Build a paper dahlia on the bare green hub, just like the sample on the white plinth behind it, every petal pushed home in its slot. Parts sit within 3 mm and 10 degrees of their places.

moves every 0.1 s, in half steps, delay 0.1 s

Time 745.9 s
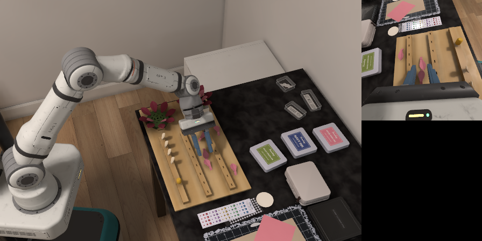C549 R510800473527574438407504464029e424704478

R504516490490490508500
R503512492496496502500
hold
hold
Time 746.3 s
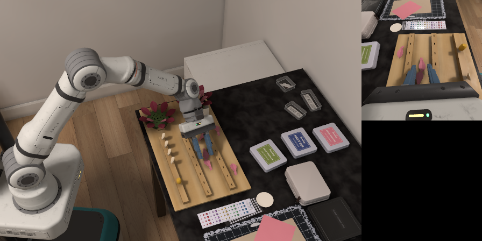C549 R511803472528572437409499459029e425705478

hold
hold
hold
hold
R504508493502498501500
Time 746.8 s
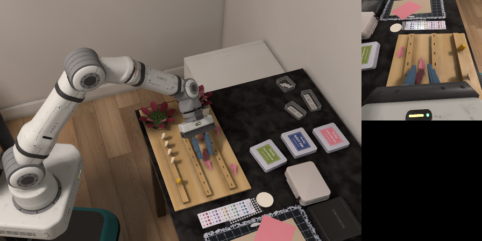C549 R511803472528572437409500460029e425705478

R507516485503494502500
R507518485
R505514489
R504510490
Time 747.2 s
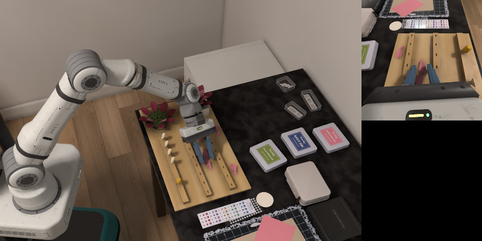C549 R512806470529574439410499457029e426706477

R503506492
hold
R500502500
R500500500500500500497
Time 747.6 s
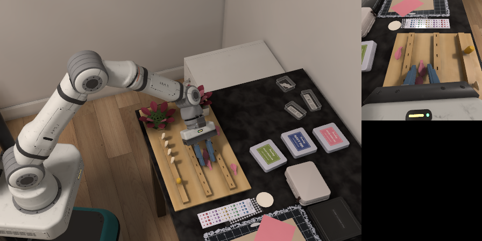C549 R512807468529574439410499457029e427706477

hold
hold
R500500500500500500497
hold
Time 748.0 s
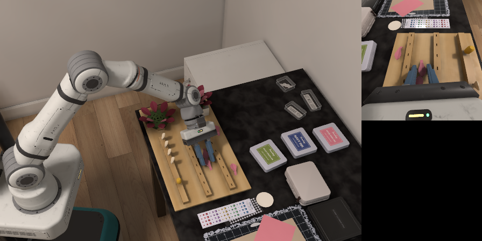C549 R512807468529574439410499457023e427706477

R500500500500500500497
hold
R500500500500500500497
hold
R500500500500500500497
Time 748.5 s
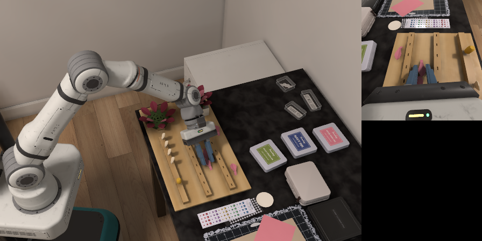C549 R513807468528573438410499457020e427706477

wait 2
R496484500502500501500
R489466503503498502500
R476446516509498508500
R463436536518496513500
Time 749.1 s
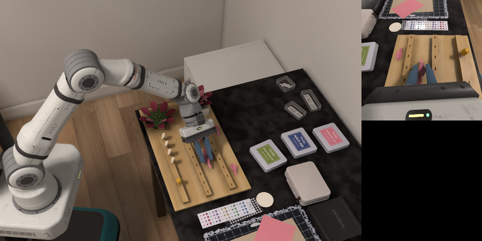C549 R510801470527576441410498456020e423703475

R452434555524494518500
R441440567528494523500
R432456578532492525500
R429472583535490527500
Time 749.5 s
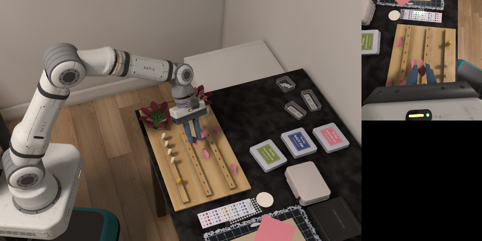C549 R500789481519588456412495452020e414696473

R425486585537490528500
R426496588540490527500
R424504587541490526500
R424510587541490526500
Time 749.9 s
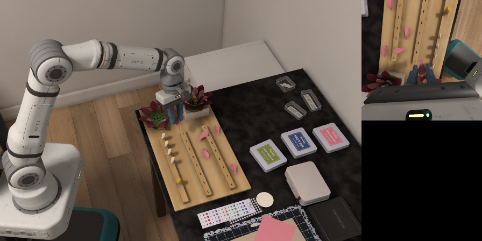C549 R482786502501599487418494443020e404692471

R427518586539490524500
R431528580538490522500
R441536567533492519500
R454540551525494513500
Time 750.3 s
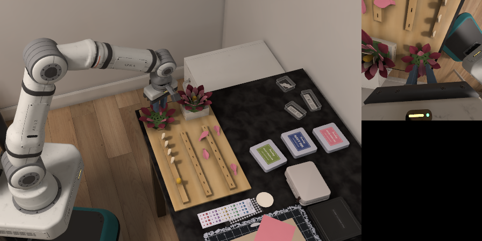C549 R468792519486598513423498436020e403691472

R474538531514496509500
R490530512507498504500
R498518503
hold
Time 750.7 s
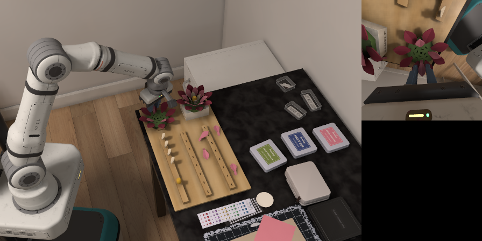C549 R464798523482597519425499434020e405692473

hold
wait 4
R498502499502496501500
R498504499502494501500
R500506500502496501500
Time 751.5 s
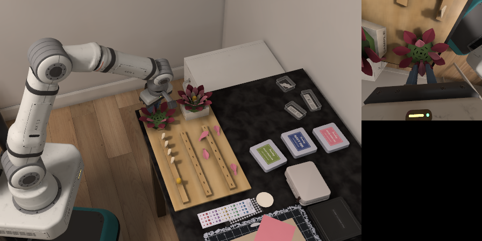C549 R464798523482596520426500433020e405692473

R500504500
R500504500
R500504500
R500504500
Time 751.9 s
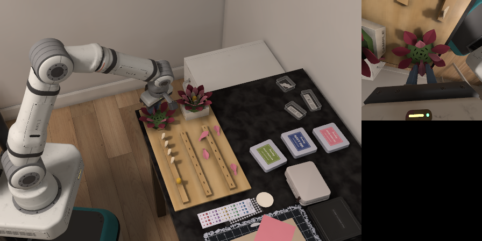C549 R464799523481596520426500432020e406693473

hold
hold
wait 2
R500504500
R500510500
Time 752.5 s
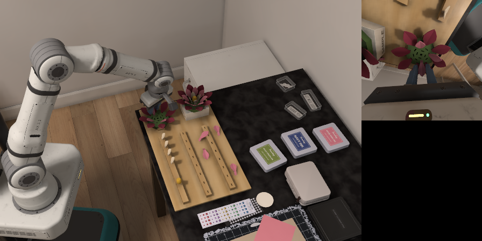C549 R464800523481596520427500432020e406693474

R500510500
R500508500
hold
R500502500500498500503
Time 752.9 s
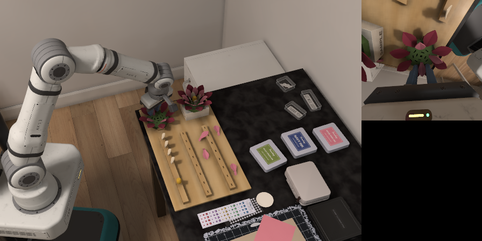C549 R464802523481596520427500432020e407693474

hold
hold
hold
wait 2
R503484499500502500500
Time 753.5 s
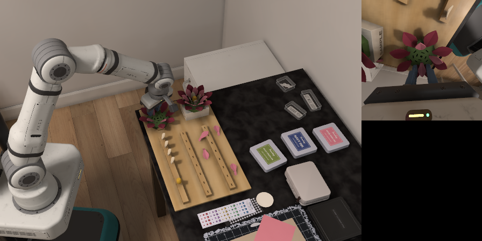C549 R464802523481596520427500432023e407693474

R506468499498508499500
R512466503496524495500
R517474511494540491497
R520482517493550489500
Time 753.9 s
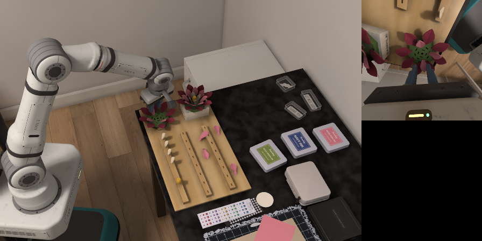C549 R467796524487597520417500445023e403692473

R522488518494556487500
R522494518497560486497
R523498519500562486500
R523498519502560485497
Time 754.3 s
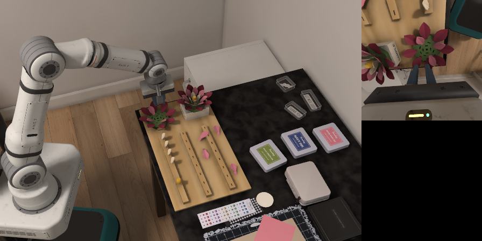C549 R472794528506598518401508486017e400690473

R523498519505560484500
R523500519510560485500
R522502518512560484500
R522502518514558485500
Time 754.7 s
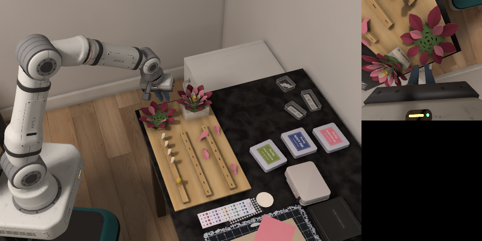C549 R477795532525595517407519530014e397690475

R523502519517558485500
R523504519520558484500
R523506519521556485500
R522508518524554484500
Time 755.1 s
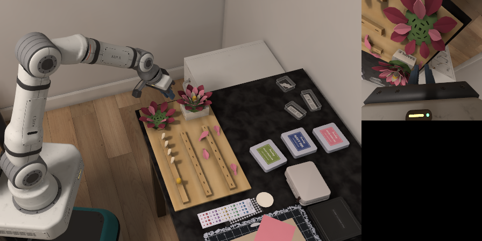C549 R482795536543589515430522568014e397690478

R522510518524550484500
R518514516523544486500
R519516514522536488500
R518520509515524491500
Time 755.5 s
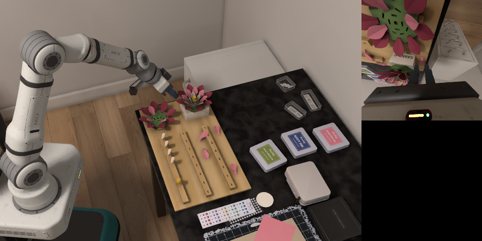C549 R486799540556582513459514590014e399693482

R516522505508512495500
R508514503
hold
hold
